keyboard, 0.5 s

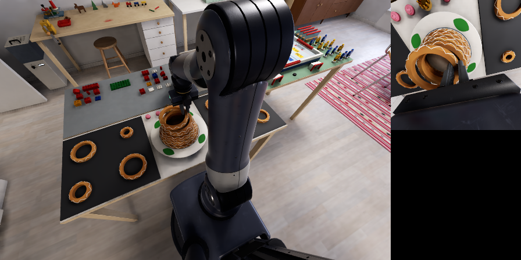R -47 526 444, 0 100 -1, 92 0 40, 13. Base. Camera 694, 0 84 54, 100 0 0

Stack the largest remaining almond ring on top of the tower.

> d11 x3
